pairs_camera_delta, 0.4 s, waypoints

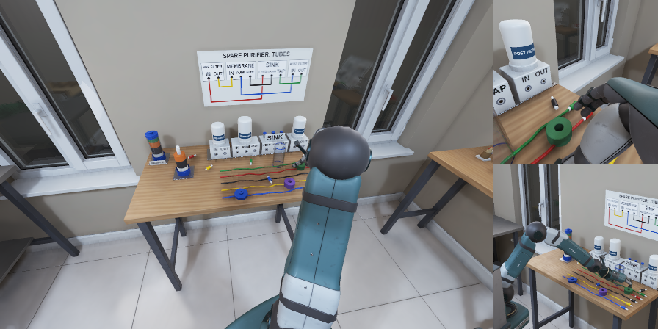R 263 -13 916, -34 27 90, 85 -33 42, 83, tips 15 -2 124, 21 96 125, 4 95 125. Base. Camera 636, 0 -79 -62

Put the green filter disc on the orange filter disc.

position x=+22 y=+2 z=+4 rotation rx=+0.1 ry=+0.5 rz=+0.2 grip=+1 thumb thumb_x=+0 thumb_y=+0 thumb_z=+0 index index_x=+0 index_y=+0 index_z=+0 middle middle_x=+0 middle_y=+0 middle_z=+0
